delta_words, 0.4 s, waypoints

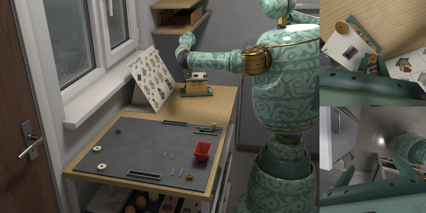R 737 563 1970, -1 100 0, 21 0 -98, 110. L 133 640 1766, 0 100 0, -83 0 -56, 23. Base. Camera 772, -2 43 90, 100 5 0

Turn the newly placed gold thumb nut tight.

L right 1 down 1 cw 51 close 23 B500500500
